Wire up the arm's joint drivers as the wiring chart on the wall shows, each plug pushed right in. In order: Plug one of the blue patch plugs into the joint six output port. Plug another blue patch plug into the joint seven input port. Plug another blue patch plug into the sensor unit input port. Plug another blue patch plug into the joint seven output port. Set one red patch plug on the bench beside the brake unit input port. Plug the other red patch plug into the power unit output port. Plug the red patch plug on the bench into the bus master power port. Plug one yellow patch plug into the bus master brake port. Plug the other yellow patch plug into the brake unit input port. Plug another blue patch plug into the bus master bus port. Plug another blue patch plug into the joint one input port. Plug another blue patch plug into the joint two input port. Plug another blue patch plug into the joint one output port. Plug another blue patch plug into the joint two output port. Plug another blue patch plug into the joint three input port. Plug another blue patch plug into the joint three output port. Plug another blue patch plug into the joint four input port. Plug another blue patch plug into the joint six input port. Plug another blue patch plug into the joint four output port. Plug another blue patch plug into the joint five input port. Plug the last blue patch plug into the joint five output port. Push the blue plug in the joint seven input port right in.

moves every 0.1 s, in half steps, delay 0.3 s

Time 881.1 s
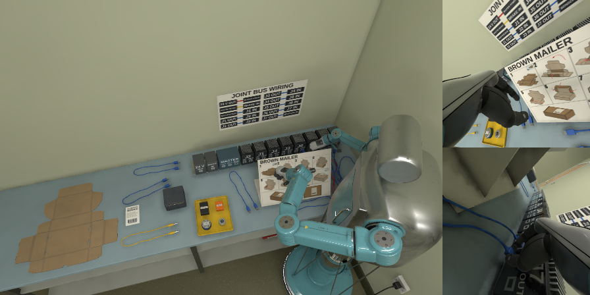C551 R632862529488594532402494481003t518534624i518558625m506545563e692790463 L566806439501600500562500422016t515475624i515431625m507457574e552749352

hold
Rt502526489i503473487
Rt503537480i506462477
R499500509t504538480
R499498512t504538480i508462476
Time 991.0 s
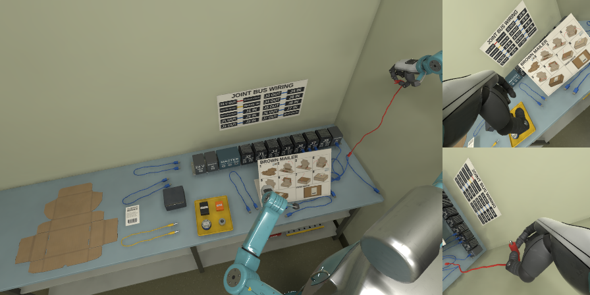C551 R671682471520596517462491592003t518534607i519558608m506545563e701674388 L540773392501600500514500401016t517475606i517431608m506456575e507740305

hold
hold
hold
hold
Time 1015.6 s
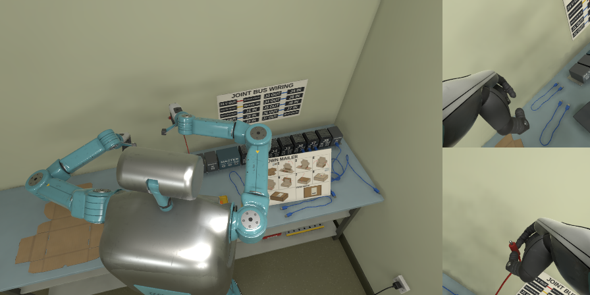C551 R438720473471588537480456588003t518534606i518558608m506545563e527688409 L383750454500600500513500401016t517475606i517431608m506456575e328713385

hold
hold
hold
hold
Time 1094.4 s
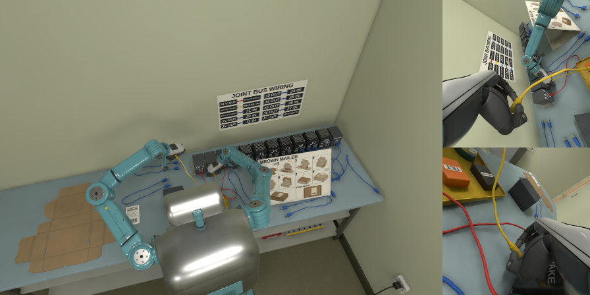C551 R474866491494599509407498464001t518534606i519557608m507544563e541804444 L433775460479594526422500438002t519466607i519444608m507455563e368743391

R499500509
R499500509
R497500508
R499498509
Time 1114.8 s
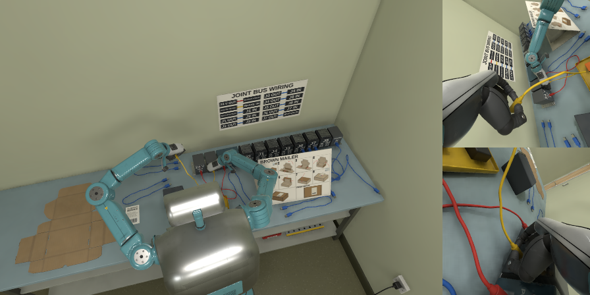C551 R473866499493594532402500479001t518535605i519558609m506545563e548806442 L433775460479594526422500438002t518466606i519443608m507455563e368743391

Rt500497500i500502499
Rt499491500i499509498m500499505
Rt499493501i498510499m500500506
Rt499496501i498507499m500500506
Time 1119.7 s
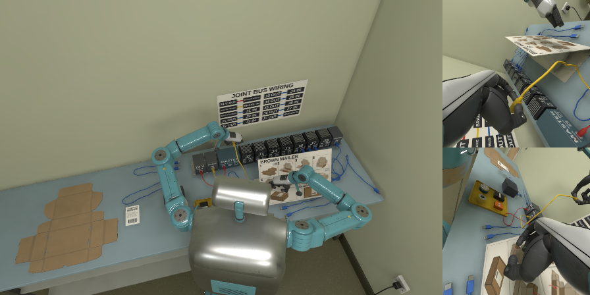C551 R566828438500600501409500542014t517527607i517568608m506543574e637788379 L509794493495594533401500486002t518466606i519443608m507455563e423759446

hold
Lt502490495
hold
hold
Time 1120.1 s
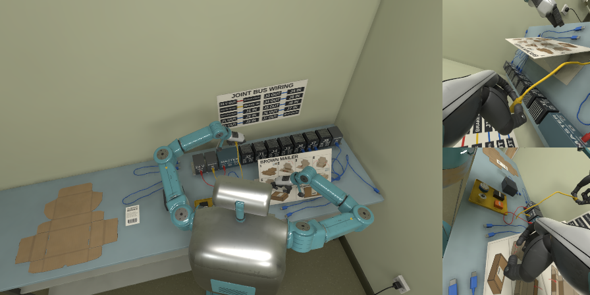C551 R566828438501600501409500542014t517527607i517568608m506543574e638788377 L510794493496594533401500487002t518466606i519443608m507455563e425759446

hold
hold
hold
hold
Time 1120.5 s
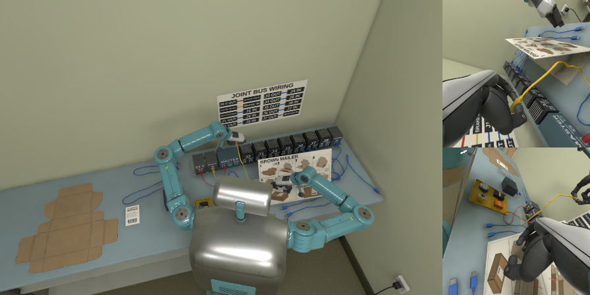C551 R567828438501600501409500542014t517527607i517568608m506543574e638788377 L510794493496594533401500487002t519466606i519444608m507455563e425759446

hold
hold
hold
hold
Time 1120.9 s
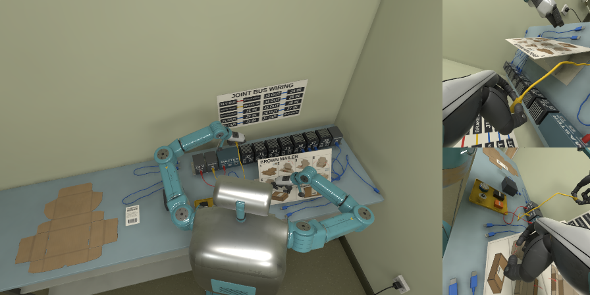C551 R567828438500600501409500542014t517527607i517568608m506543574e638788377 L511794493496594533401500487002t519466606i519444608m507455563e425759446

hold
L500514500499500504500
L501530498499498509500
L504554498498496516500
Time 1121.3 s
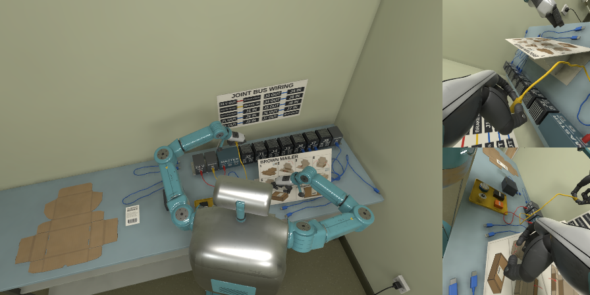C551 R567828438500600501409500542014t517527607i517568608m506543574e638788377 L511794493496594533401500487002t519466606i519444608m507455563e425759446

L504576498497496522500
L504598498495494528500
L504612498495494531500e553520515
L505614496495494531500
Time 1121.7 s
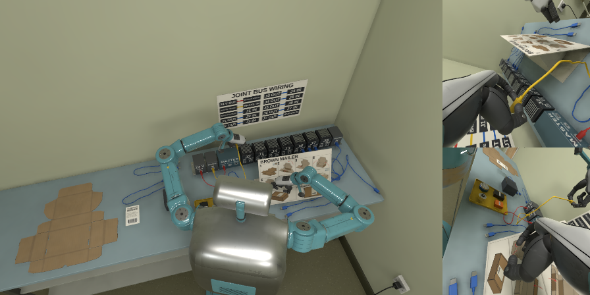C551 R567828438501600501409500543014t517527607i517568608m506543574e638788377 L511801493489594532401493486002t519466606i519444608m507455563e427760447

L505610493496496529500
L502602487497496522500
L503592482498498513500
L501584478500498507500
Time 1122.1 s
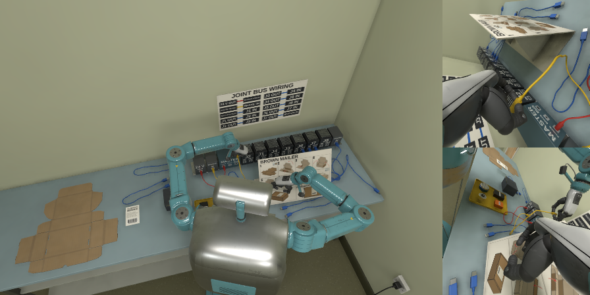C551 R567828438501600501409500543014t517527607i517568608m506543574e638788377 L511823492467590527406471482002t519466606i519444608m507455563e438765451

L501578474e510532500
L501574471e506530499
L501570474
L500564476
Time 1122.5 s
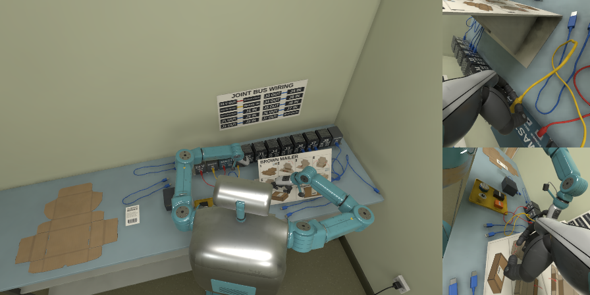C551 R567828438501600501409500542014t517527607i517568608m506543574e638788377 L511844489456586525411460481002t519466606i519444608m507455563e445774452

L501554478
L502538484
L501526491
L500512497
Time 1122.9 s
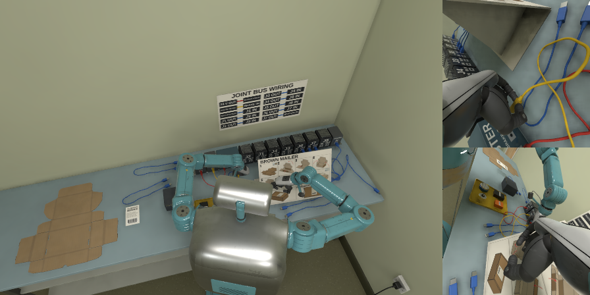C551 R567828438500600501409500542014t517527607i517568608m506543574e638788377 L511859483455586525411459480002t519466606i519444608m507455563e446781451

L498504499
hold
hold
L497500508497502500500
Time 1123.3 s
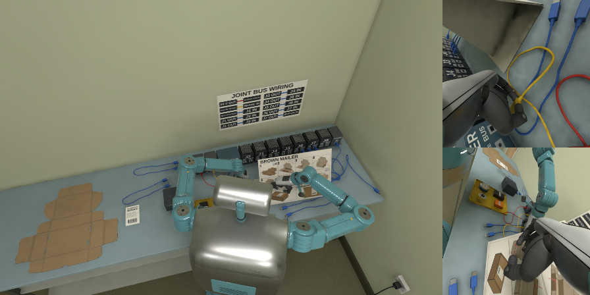C551 R567828438500600501409500543014t517527607i517568608m506543574e638788377 L511865481456586525411460481002t519466606i519444608m507455563e447785451

L491500516496502499500
L484502526491502499500
L479502534487502498500
L476502542485502497500
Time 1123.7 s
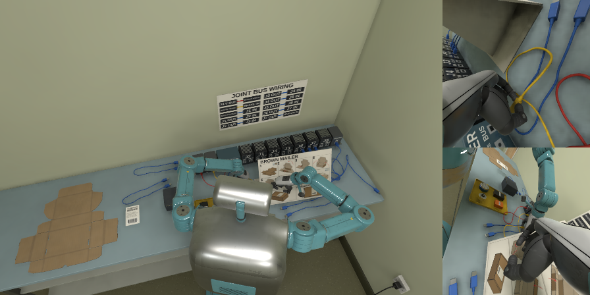C551 R567828438500600501409500543014t517527607i517568608m506543574e638788377 L511865481456586525411459481002t519466606i519444608m507455563e446785451

L474502543487502498500
L477504540490502497500
L481502533490502497500t500490496
L488500524
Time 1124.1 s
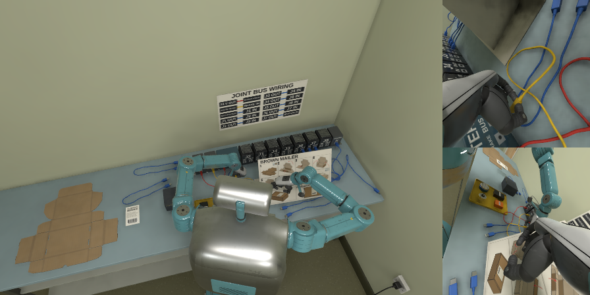C551 R567828438500600501409500543014t517527607i517568608m506543574e638788377 L506866488457589518410459486002t519466606i519444608m507455563e445786450

L494502513497502500500
L498502506
hold
hold
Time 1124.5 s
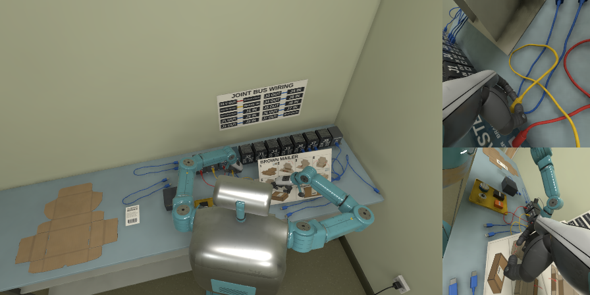C551 R567828438501600501409500543014t517527607i517568608m506543574e638788377 L502866495459590512409460490002t518466606i519443608m507455563e446788450

hold
L499498502502498501500
L499498502503496500500
L499500504
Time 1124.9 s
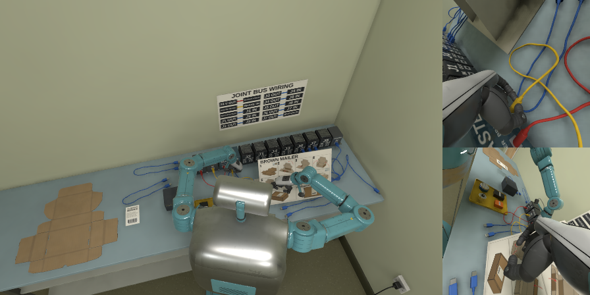C551 R567828438500600501409500542014t517527607i517568608m506543574e638788377 L502866496459590512409460491002t518466606i519443608m507455563e447788450

L497500508500498500500
L499500509
L497500510
L499500509
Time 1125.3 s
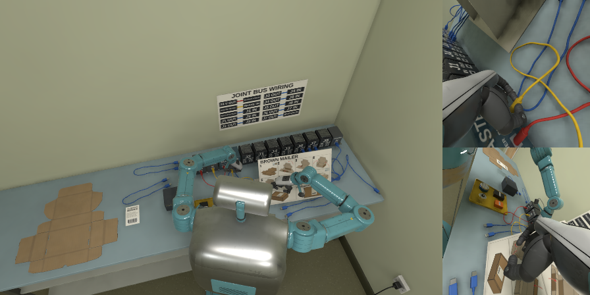C551 R567828438500600501409500542014t517527607i517568608m506543574e638788377 L502866497459590512409460489002t518466606i519443608m507455563e447788450

L499500509
hold
hold
hold
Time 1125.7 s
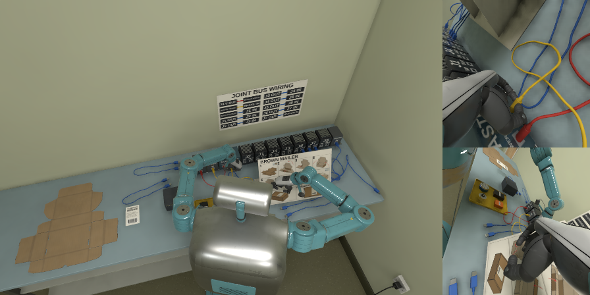C551 R567828438500600501409500542014t517527607i517568608m506543574e638788377 L501866498458590512409460489002t518466606i519443608m507455563e448788450

Lt501484491i504516488
Lt502479487i505521484
L498500506t502478487
L496500509502500501500t502477487i505522483
L495498514
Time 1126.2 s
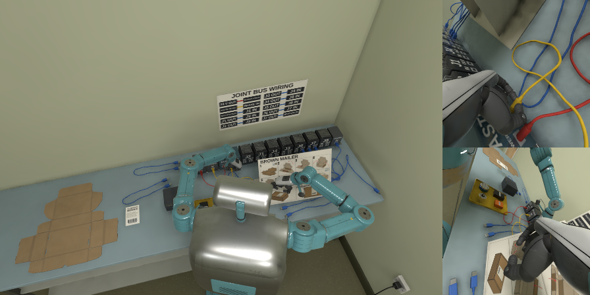C551 R567828438500600501409500542014t517527607i517568608m506543574e638788377 L501866499458590512409460489001t518466606i519444608m507455563e448789450

L493496520t502478487
L492498521503498500500
L495498518
L491498520
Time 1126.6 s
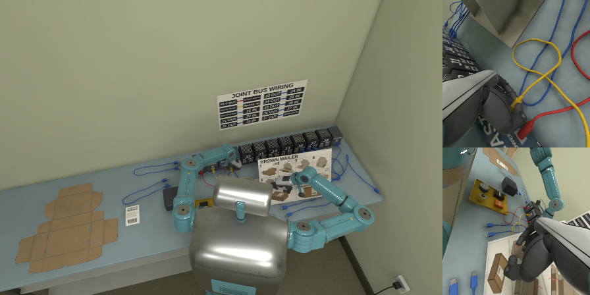C551 R567828437500600501409500543014t517527607i517568608m506543574e638788377 L501866501458590512409459489001t518465606i519443608m507455563e449789450

L491498523
L489498526
L490498525
L489498522
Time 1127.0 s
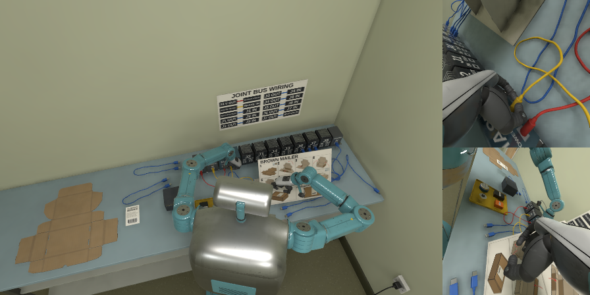C551 R567828437500600502409500543014t517527607i517568608m506543574e638788377 L500866502458590512409460488001t519465606i519443608m507455563e450789450

L489498519
Lt501478485i504522484
hold
L494498508
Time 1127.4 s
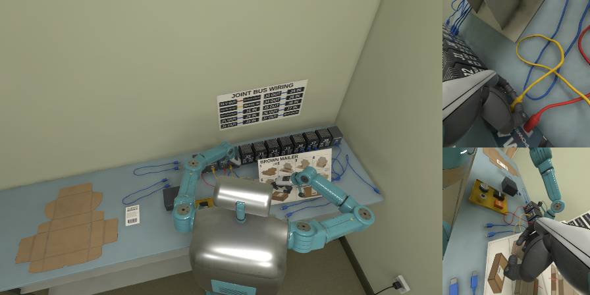C551 R567828437500600502409500543014t517527607i517568608m506543574e638788377 L500866505458590512409460488001t520465606i519443608m507455563e452790449

L500498500500500500500e496490502
L501498498
hold
hold
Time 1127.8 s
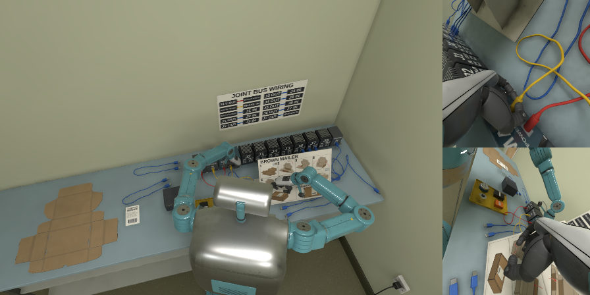C551 R567828437500600501409500542014t517527607i517568608m506543574e638788377 L500866505458590513409460488001t520465606i519443608m507455563e452790449

Lt501483489i503518488
L500500500t500494497i501507497
Lt500501500i500500501
Lt500501500i500499500
Lt500502500i500498500
Lt500502500i500498499
Lt499506501i499493499m500500502
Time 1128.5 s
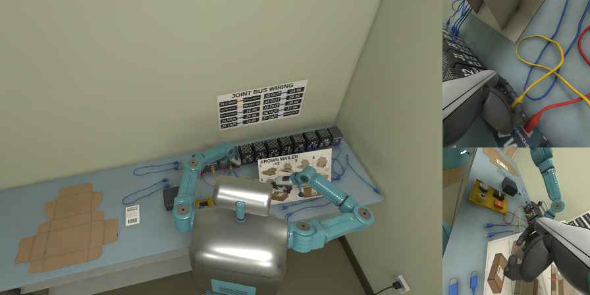C551 R567828437500600501409500543014t517527607i517568608m506543574e638788377 L500866504458590513409460488002t519466607i519442609m507455563e452789450

Lt498510501i498490498m500501506
Lt498507501i498492499m500502507
Lt499502499i499497500m500501507
L500498500m500500505
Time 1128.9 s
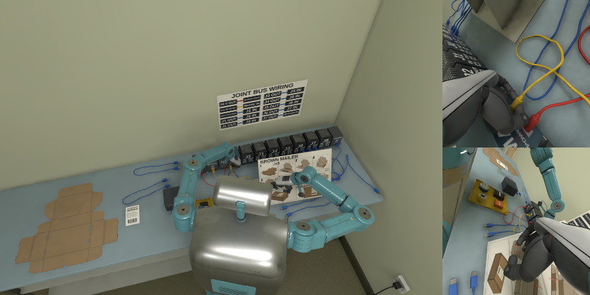C551 R567828438500600501409500543014t517527607i517568608m506543574e638788377 L500866504458590513409460488009t519470607i519437608m507456564e452789450

L501494498t500498499m500499504
L501488496
L500478493500498500500
L500468486500494500500
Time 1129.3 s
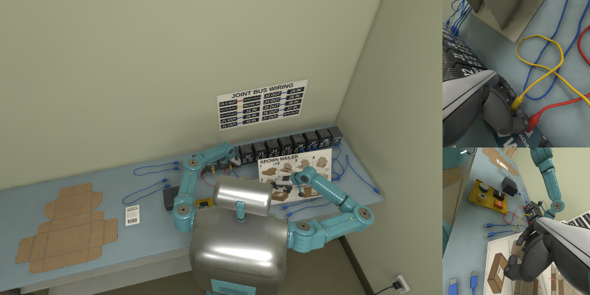C551 R567828438500600501409500543014t517527607i517568608m506543574e638788377 L500866504458590512409460488015t518475607i517432608m507457572e452789450

L501460471498486499500
L499458453496476499500
L496456433496462499500
L494456418494450498500e450456499
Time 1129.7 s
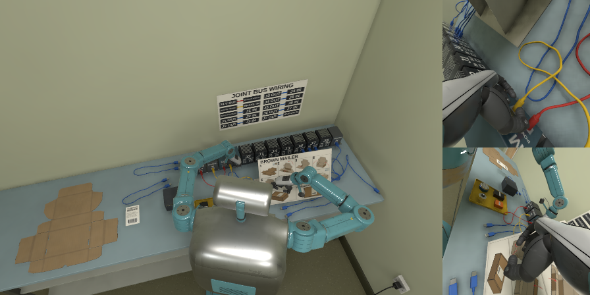C551 R567828438500600501409500542014t517527607i517568608m506543574e638788377 L500860502458590511410460485014t518474607i517432608m507456574e449786450

L493458407492442497500e453456497
L492458401492436497500
L491458398492434497500
L491458398493436495500
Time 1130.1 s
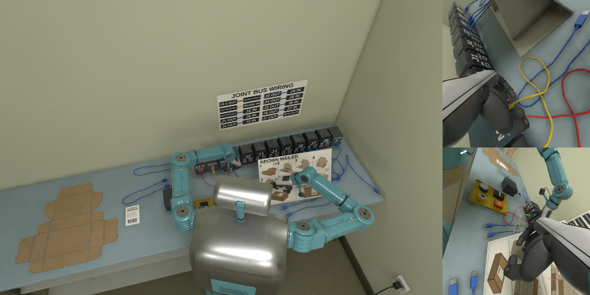C551 R567828438500600501409500542014t517527607i517568608m506543574e638788377 L500851486458591496417460460014t518474607i517432608m507456574e438778451

L490458397495436494500
L490458400495436494500e474478492
L490464410493442495500e482480495
L491470423493452495500e491486496
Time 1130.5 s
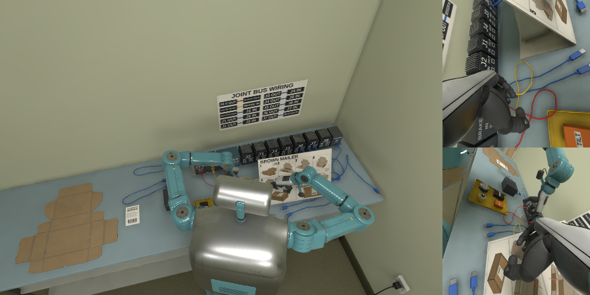C551 R567828438500600501409500542014t517527607i517568608m506543574e638788377 L498842463469592475443461428014t518474607i517432608m507456574e429771449

L494478442495466497500
L497484463498478499500
L500494483497488500500
L501498496
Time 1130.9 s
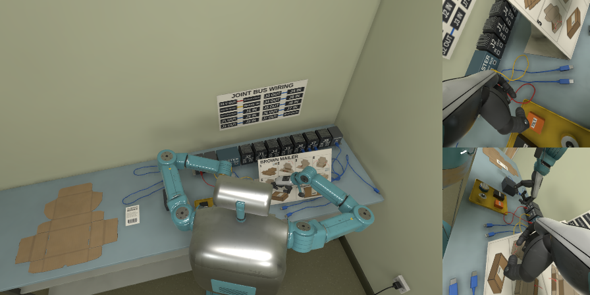C551 R567828438500600501409500542014t517527607i517568608m506543574e638788377 L497835445486592463472460412014t518474607i517432608m507456574e424767447

hold
hold
hold
Lt500502504i499496506
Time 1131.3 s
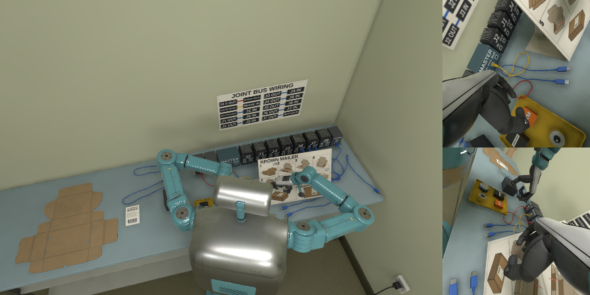C551 R567828438500600501409500543014t517527607i517568608m506543574e638788377 L496833441489591461479459411014t518474607i517432608m507456574e424767447

Lt500512514i497485515
Lt500526517i498471516
Lt499533513i499468509
Lt500526504
Lt498514499i501490498
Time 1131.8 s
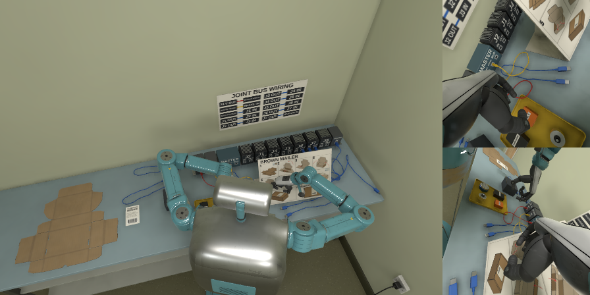C551 R567828438500600501409500542014t517527607i517568608m506543574e638788377 L496833441489591461479459411025t518480615i515423619m507456574e424767447

Lt498506498
hold
hold
hold
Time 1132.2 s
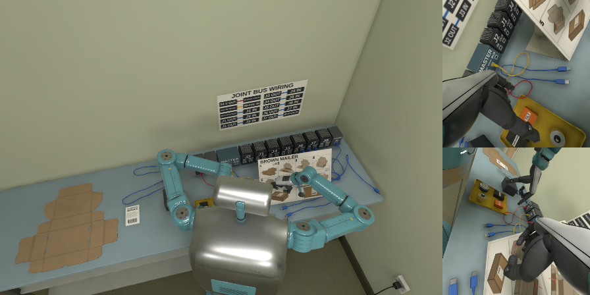C551 R567828438500600501409500542014t517527607i517568608m506543574e638788377 L496833441489591461479459411069t517510624i515396624m507456574e424767447

Li500496499
hold
Ri500500501
Rt501496506i499505508
Rt501485515i498518516
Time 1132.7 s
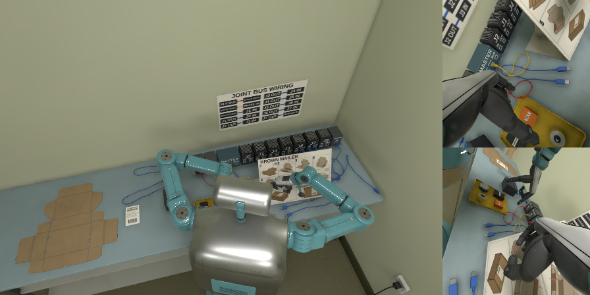C551 R567828438500600501409500542014t517527607i517568608m506543574e638788377 L496833441489591461479459411071t515512623i515397624m507456574e424767447

Rt500472517i498531515
Rt500468511i499531508
Rt498475503
Rt498487499i501508499
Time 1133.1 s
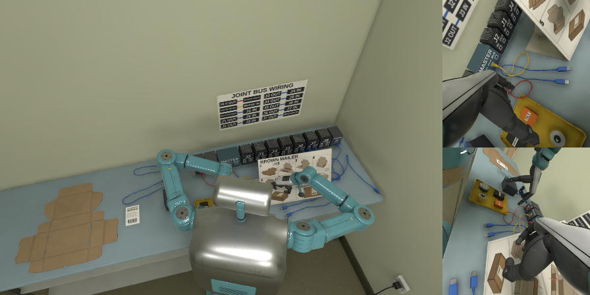C551 R567828438500600501409500542028t518518617i515579620m506543574e638788377 L496833441489591461479459411072t515512623i515394624m507456574e424767447

Rt498495499
hold
hold
hold
hold
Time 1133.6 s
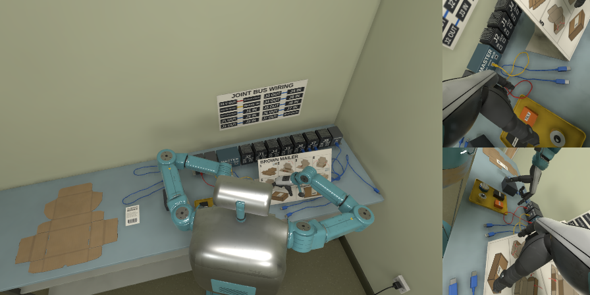C551 R567828438500600501409500542071t515488623i516606624m506543574e638788377 L496833441489591461479459411072t515512623i515394624m507456574e424767447

hold
B499497499
B498488497
B495474493
L507500497502500501500 B493460489
B491450486
B489445484
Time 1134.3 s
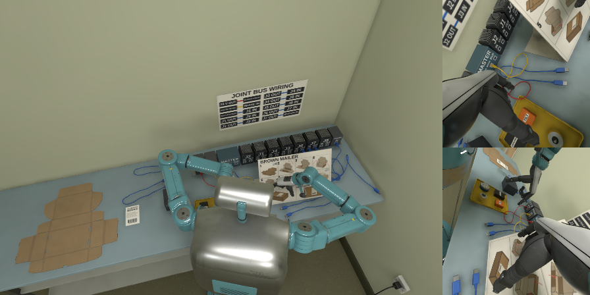C551 R570828436501600501410500543071t515488623i516606624m506543574e640788376 L500833440489591461478459411072t515512623i515394624m507456574e427767447

B489444484
B490447485
B491454488
B493465490
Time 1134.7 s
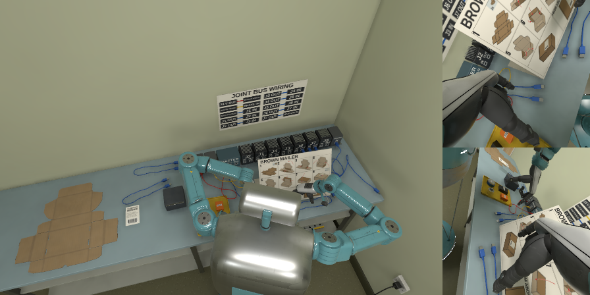C551 R596828424501600501412500547071t515488623i516606624m506543574e660788362 L526833431487591462475460412072t515512623i515394624m507456574e451767442

B496479494
B499492498
hold
hold
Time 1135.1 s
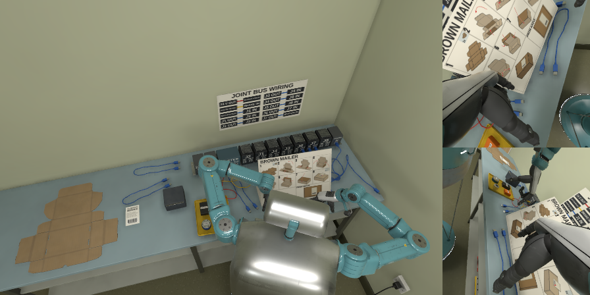C551 R617828413500600502414499550071t515488623i516606624m506543574e680788348 L547833423485591463472460413072t515512623i515394624m507456574e474767436

hold
hold
hold
hold
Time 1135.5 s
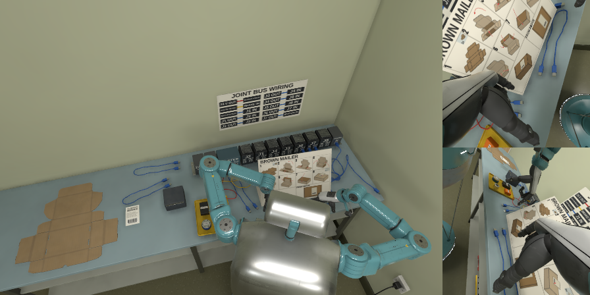C551 R616828413501600501414500550071t515488623i516606624m506543574e682788347 L547833423485591462471460413072t515512623i515394624m507456574e476767435

hold
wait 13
R498508506500502500500t500504501i500496501 L507506500504496501500t500489502i500505502
R496518512499504502500t500510501i500490501 L518512503509492501500t500484502i500510502
R495530521496506502500t500513501i500489501 L531524508515486503500t500484501i500511501
